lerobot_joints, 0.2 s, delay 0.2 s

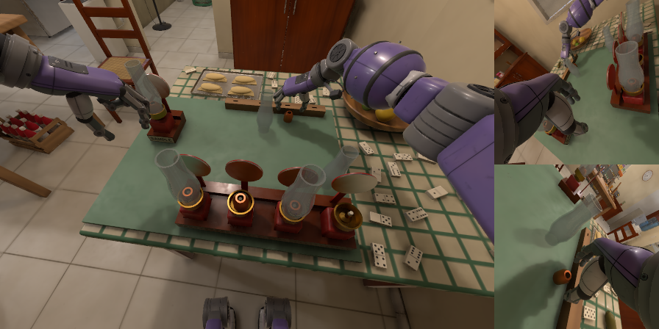R joints 105 25 -79 42 108 -54 -75, 706 -155 66, 25 -7 -97, 27 96 0, 65, tips 15 7 125, 24 87 126, 6 87 126, -10 40 66. L joints 124 81 -85 120 105 -61 -17, 440 242 223, 0 0 -100, -57 82 0, 51, tips 15 -14 124, 23 -79 125, 7 -79 125, -10 -40 66. Torso joints 372. Base. Head 0 56. Camera 175 0 479, 57 0 -82, 0 -100 0
{"right_j1.pos": 105.5, "right_j2.pos": 24.9, "right_j3.pos": -79.4, "right_j4.pos": 41.6, "right_j5.pos": 107.6, "right_j6.pos": -53.9, "right_j7.pos": -75.0, "right_grip.pos": 68, "right_thumb_x.pos": 15.0, "right_thumb_y.pos": 6.9, "right_thumb_z.pos": 124.6, "right_index_x.pos": 23.7, "right_index_y.pos": 86.8, "right_index_z.pos": 125.6, "right_middle_x.pos": 5.9, "right_middle_y.pos": 86.9, "right_middle_z.pos": 125.6, "right_ring_x.pos": -10.1, "right_ring_y.pos": 40.0, "right_ring_z.pos": 66.2, "left_j1.pos": 123.6, "left_j2.pos": 80.8, "left_j3.pos": -84.5, "left_j4.pos": 120.3, "left_j5.pos": 105.0, "left_j6.pos": -61.4, "left_j7.pos": -17.2, "left_grip.pos": 53, "left_thumb_x.pos": 14.8, "left_thumb_y.pos": -13.7, "left_thumb_z.pos": 124.4, "left_index_x.pos": 23.4, "left_index_y.pos": -79.2, "left_index_z.pos": 125.4, "left_middle_x.pos": 6.7, "left_middle_y.pos": -79.4, "left_middle_z.pos": 125.3, "left_ring_x.pos": -9.8, "left_ring_y.pos": -40.4, "left_ring_z.pos": 66.0, "t1.pos": 371.9, "forward.pos": 0.0, "left.pos": 0.0, "turn_left.pos": 0.0, "pan.pos": -0.1, "tilt.pos": 55.6}

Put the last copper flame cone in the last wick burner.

{"right_j1.pos": 102.7, "right_j2.pos": 25.3, "right_j3.pos": -79.0, "right_j4.pos": 42.9, "right_j5.pos": 106.8, "right_j6.pos": -51.7, "right_j7.pos": -75.4, "right_grip.pos": 32, "right_thumb_x.pos": 15.0, "right_thumb_y.pos": 24.2, "right_thumb_z.pos": 124.7, "right_index_x.pos": 23.7, "right_index_y.pos": 66.9, "right_index_z.pos": 125.7, "right_middle_x.pos": 5.9, "right_middle_y.pos": 65.3, "right_middle_z.pos": 125.7, "right_ring_x.pos": -10.1, "right_ring_y.pos": 40.0, "right_ring_z.pos": 65.9, "left_j1.pos": 123.6, "left_j2.pos": 80.9, "left_j3.pos": -84.5, "left_j4.pos": 120.3, "left_j5.pos": 105.0, "left_j6.pos": -61.4, "left_j7.pos": -17.2, "left_grip.pos": 53, "left_thumb_x.pos": 14.9, "left_thumb_y.pos": -13.3, "left_thumb_z.pos": 124.3, "left_index_x.pos": 23.4, "left_index_y.pos": -79.2, "left_index_z.pos": 125.4, "left_middle_x.pos": 6.7, "left_middle_y.pos": -79.4, "left_middle_z.pos": 125.2, "left_ring_x.pos": -9.8, "left_ring_y.pos": -40.3, "left_ring_z.pos": 65.4, "t1.pos": 371.8, "forward.pos": 0.0, "left.pos": 0.0, "turn_left.pos": 0.0, "pan.pos": -0.1, "tilt.pos": 55.5}
